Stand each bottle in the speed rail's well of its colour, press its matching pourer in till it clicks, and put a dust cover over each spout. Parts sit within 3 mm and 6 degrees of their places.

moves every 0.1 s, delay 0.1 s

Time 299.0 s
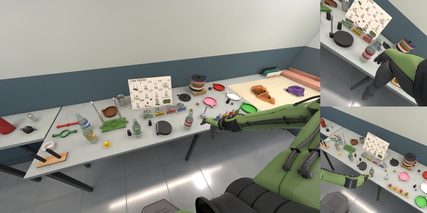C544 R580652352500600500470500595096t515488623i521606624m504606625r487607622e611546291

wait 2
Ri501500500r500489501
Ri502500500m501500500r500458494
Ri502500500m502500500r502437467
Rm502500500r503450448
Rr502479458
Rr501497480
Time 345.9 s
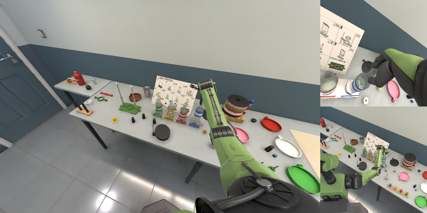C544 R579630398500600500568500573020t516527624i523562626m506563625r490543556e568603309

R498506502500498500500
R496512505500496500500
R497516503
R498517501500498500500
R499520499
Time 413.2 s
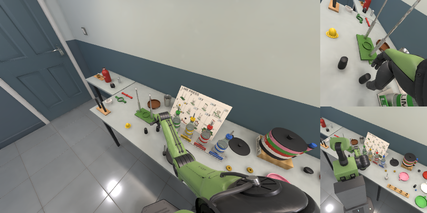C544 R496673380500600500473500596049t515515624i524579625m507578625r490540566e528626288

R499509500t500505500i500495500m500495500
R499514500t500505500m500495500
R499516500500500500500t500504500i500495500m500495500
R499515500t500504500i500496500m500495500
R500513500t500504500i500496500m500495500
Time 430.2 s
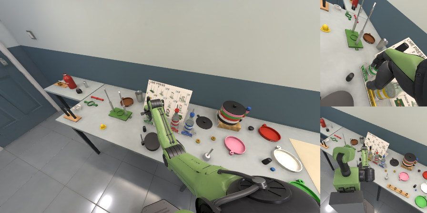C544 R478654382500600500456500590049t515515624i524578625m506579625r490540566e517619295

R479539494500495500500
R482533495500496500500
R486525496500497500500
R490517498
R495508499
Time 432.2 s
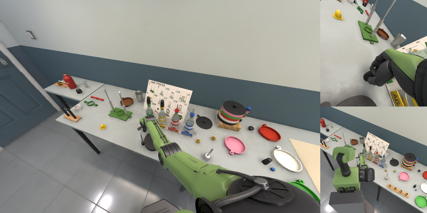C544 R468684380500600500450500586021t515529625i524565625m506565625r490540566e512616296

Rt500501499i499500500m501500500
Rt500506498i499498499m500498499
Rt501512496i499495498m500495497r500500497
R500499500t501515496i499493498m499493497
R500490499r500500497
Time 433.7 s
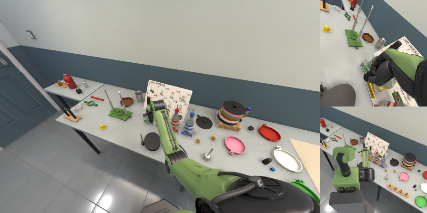C544 R488643376500600500463500593018t515531624i524564625m506564625r490542556e521623291

R533462502500511500500
R534464503500512500500
R536465504499513499500
R538467506499514499500
R540470509500516500500
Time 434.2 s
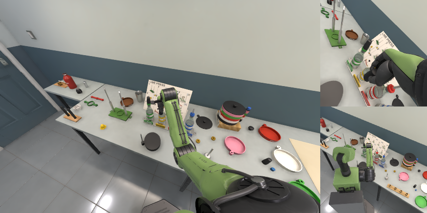C544 R504625378500600500483500599018t515531624i524564625m506564625r490542556e529620298

R541474512500517500500
R541477513500517500500
R539484514500515499500
R535490515500513499500
R526495513500510500500
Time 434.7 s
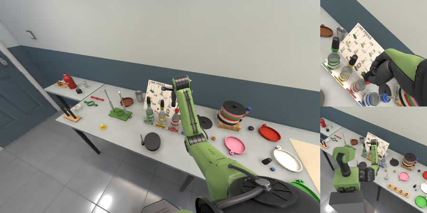C544 R526613384500600500513500599018t515531624i524564625m506564625r490542556e541613307

R518499509500506500500
R509500505500503500500
hold
hold
hold
R500507499
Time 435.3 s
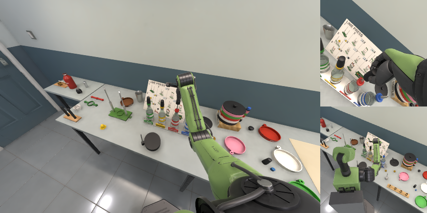C544 R532612388500600500522500598018t515531624i524564625m506564625r490542556e546609309

R500514499
R500518499500499500500
R500519500
R500521500
R499521500
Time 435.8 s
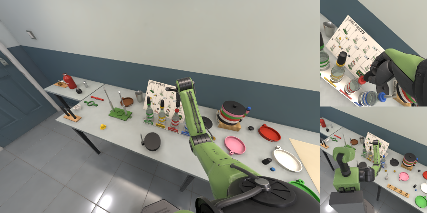C544 R532619388500600500521500598018t515531624i524564625m506564625r490542556e547613306

R499518499
R500514499500499500500
R500508500t502512497i499493498m500493497r500501500
hold
hold
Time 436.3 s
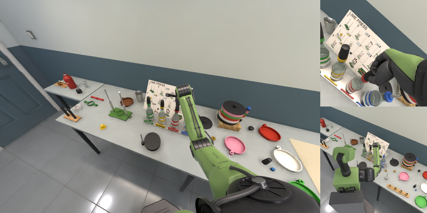C544 R532628387500600500520500598018t515531624i524564625m506564625r490543556e547616303

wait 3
R500501500
hold
R500501500500500500500
hold
hold
R500500500t501507498i500497499m500497499
R500498500t499500500i500499500m500499500
R500491501t500498500i500502500m500502500
R501484501t500498500i500503500m500503500
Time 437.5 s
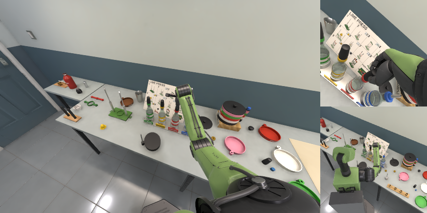C544 R532628387500600500520500598019t515530624i524563625m506564625r490543556e547616303

R502480500500501500500t500497500i500504500m500504500
R504480501500503500500t500492500i500508500m500508500r500499502
R514484504500506500500t500488500i500511500m500511500r500498506
R525489507500510500500i500509500r500497507
R537496508500514500500i500506500r500498506
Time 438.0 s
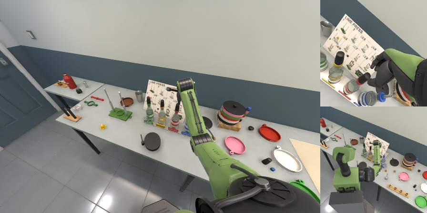C544 R537618389500600500527500596041t515519624i524575625m506575625r490541560e550611308

R545501508500516500500r500499504
R549508506500517500500r500500503
R550514503500518500500
R550519501500518500500
R548522499501517500500
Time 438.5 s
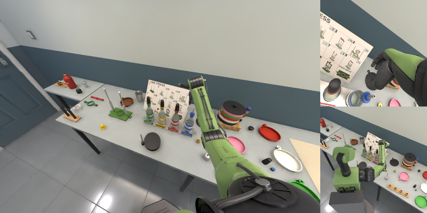C544 R559621392500600499553501585048t515515624i524578625m506578625r490540565e561608308

R546527497500516499500
R545530495500516500500
R543532494500515500500
R540534493501513499500
R538536492501512499500
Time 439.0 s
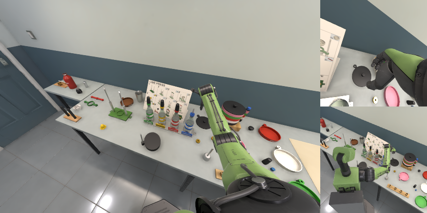C544 R585638390500600500578500563048t515515624i524578625m506578625r490540566e573607302

R537537491500511500500
R534539490500509500500
R532540489500506499500
R527539490500504499500
R521535491
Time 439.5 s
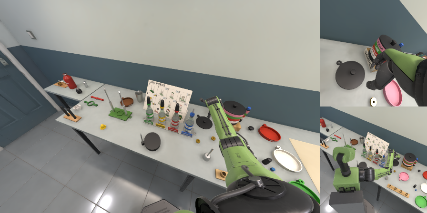C544 R603657386500600500587500550048t515515624i524578625m506578625r490540566e577608299

R514527493500500500500
R508519496500499500500
R503509498
hold
hold
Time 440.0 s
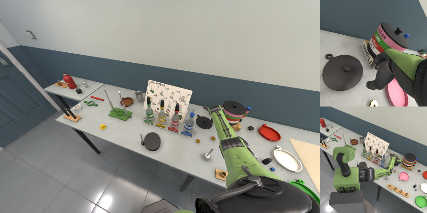C544 R610670383500600500587500549048t515515624i524578625m506578625r490540566e577609298

hold
R500500500
hold
B501500493
B502500480
B503500464
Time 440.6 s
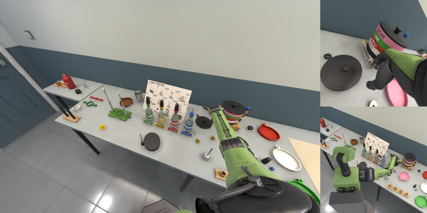C544 R610670383500600500587500549048t515515624i524578625m506578625r490540566e578609298

R502500499 B504500451
B506500441
B506500435
B506500431
R499500500 B506500429
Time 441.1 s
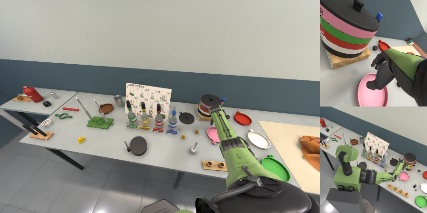C544 R610670383500600500587500549048t515515624i524578625m506578625r490540566e575609299

B507500430
B506500435
B505500443
B504500453
B503500465
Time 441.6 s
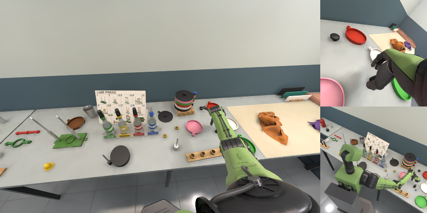C544 R610671383500600500587500549048t515515624i524578625m506578625r490540566e576609299

B502500479
R498499500
hold
hold
hold
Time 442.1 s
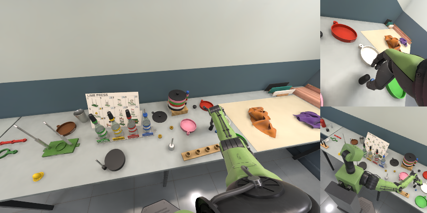C544 R610670383500600500587500549048t515515624i524578625m506578625r490540566e577609298

hold
R500500500
hold
hold
R500505500500498500500t500505500i500495500m500496500
R501511500500497500500
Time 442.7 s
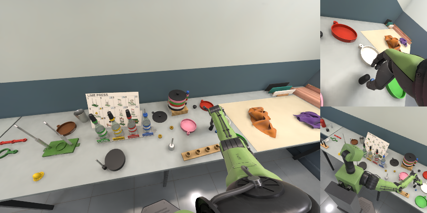C544 R610670383500600500587500549048t515515624i524578625m506578625r490540566e577609298

R501517500500495500500t500505500m500496500
R501520500500494500500t500504500i500496500m500496500
R500519500500494500500t500504500i500496500m500496500
R500517500501494500500t500504500i500496500m500496500
R500513500501495500500t500504500i500496500m500496500
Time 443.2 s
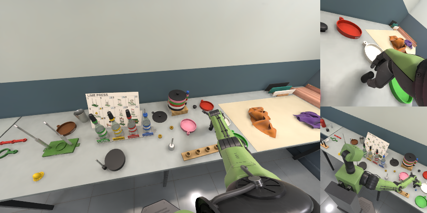C544 R610679383500600499582500557034t515522624i524571625m506571625r490540566e575609299

R500509500500497500500t500504500i500496500m500496500
Rt500504500i500496500m500496500
Rt500504500i500496500m500496500
Rt500504500i500496500m500496500
R500500499t500504500i500496500m500496500
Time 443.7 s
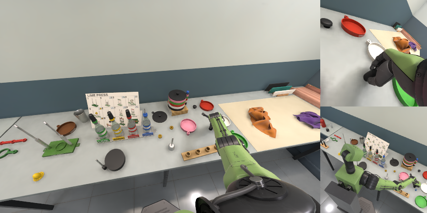C544 R610684383500600500579500561022t515528625i524565625m506565625r490540566e574609301

Rt500501500i499500500m500501500
Rt500506498i499498499m500499499
R500498500t501512496i499496498m500496498r500500497
R500489500500503500500t501515496i499493498m500493498
R498478501500506500500t501513496r500500497
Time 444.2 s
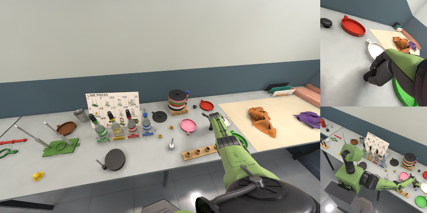C544 R610683383500600500579500561019t515530624i524564625m506564625r490540565e574609300

R489470502500506500500i499492498r500500497
R478464503500504500500t500508498i499494499m499496499
R468463504500500500500m499496498r500500497
R461465505500495500500t501510497i499494498m500495498r500501497
R456468505499491500500t501512497i499493498
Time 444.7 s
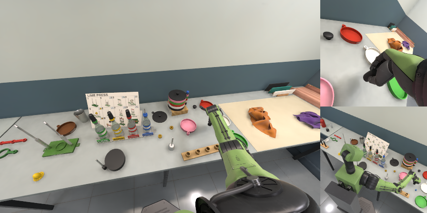C544 R602667384500600501583500555019t515530624i524564626m506563625r490540560e576611296

R454470505499488500500t501513496m500495498r500501498
R452472505500487500500r500501498
R451474504500486501500
R451475503500484500500r500501499
R450476502500483500500t501510497i499494498
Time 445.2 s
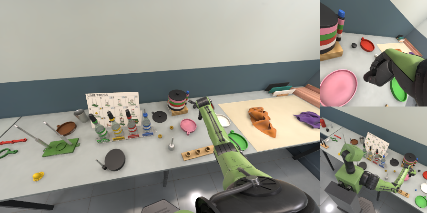C544 R577651386500600500569500572018t515531624i524564625m506563625r490542556e571615295

R450476501500483500500t501509498m500496499
R449477501500483500500t501508498i499495499
R449478500499482500500
R449478500499482500500
R448478499500482500500t500509498
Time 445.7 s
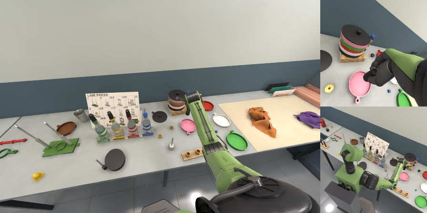C544 R550637387500600500542500591019t515530624i524564625m506563625r490543556e559617298

R448478498500482501500
R449479496500482500500
R449480495500481500500
R448480495500481500500
R448481495500481500500
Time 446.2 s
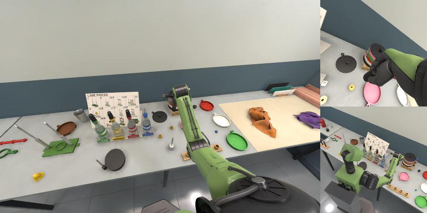C544 R523626385500600500508500600019t515530624i523564626m506563625r490543556e542617302

R448482494500482500500
R448482492500482501500
R448482491500482500500
R448484491500482500500
R451487490500483500500
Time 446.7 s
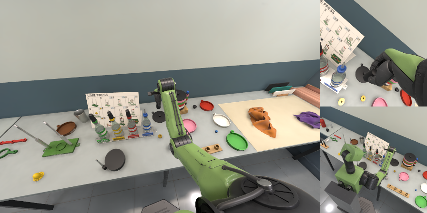C544 R495616382500600500473500596019t515530624i523564626m506563625r490543556e522612305

R457491490500485500500
R468497492500489500500
R479501494500493500500
R490502497
hold
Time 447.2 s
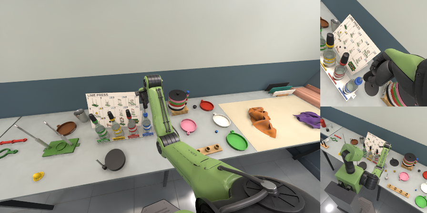C544 R476612378500600500450500586019t515530624i523564626m506563625r490543556e510608304

hold
R499508499500500500500
R499515498
R500518498
R500518499
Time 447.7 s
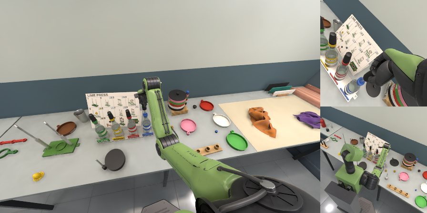C544 R474616377500600500449500586019t515530624i523564626m506563625r490543556e509610301

R500521500
R500522500
R500519500
R500514500
R500508500
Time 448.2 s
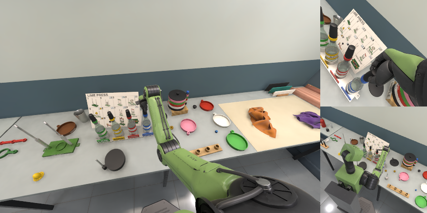C544 R474626377500600500449500586019t515530624i523564626m506563625r490543556e511614298

hold
hold
R500500500t500505499i500497499m500498499
R500499500t501500500i500499500m500499500
R500494500t500499500i500502500m500502500
R500488500t500498500i500503500m500503500
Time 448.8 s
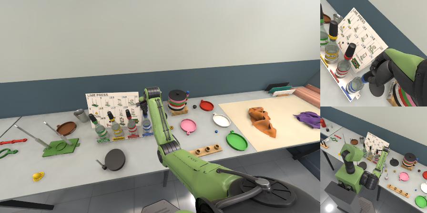C544 R474627377500600500449500586021t515528625i524565626m506564625r490543556e511614298

R500482500t500497500i500504500m500504500
R501479499t500493500i500508500m500508500r500499502
R504479495500501500500t500487500i500513500m500513500r500499505
R509479490r500498506
R516479484500502500500i500506500r500499506
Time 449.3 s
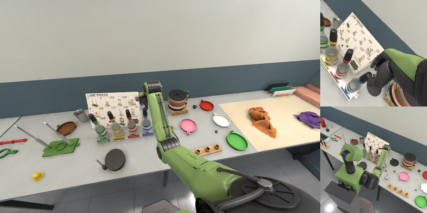C544 R477616375500600500450500586046t515517625i524578626m506577625r490541561e510612300

R521478479500503500500r500499505
R521480478499504500500
R519483480499504500500
R515488484r500500501
R510492490500502499500
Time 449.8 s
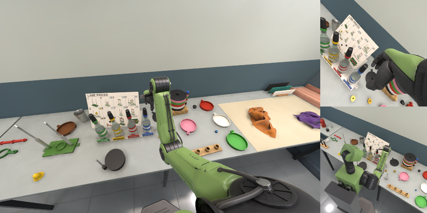C544 R487606364500600500455499589051t515514625i524579626m506579625r490540566e513614300

R505496495
hold
hold
hold
R500500500500500500500
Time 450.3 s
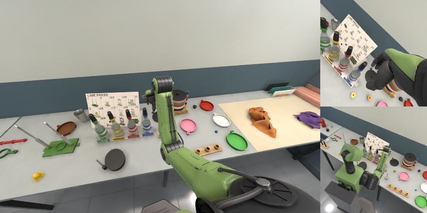C544 R488605363500600500456500590051t515514625i524579626m506579625r490540566e514614300

hold
hold
hold
hold
hold
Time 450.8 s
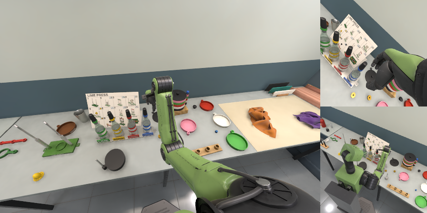C544 R488605363500600500456500590051t515514625i524579626m506579625r490540566e514614300

done
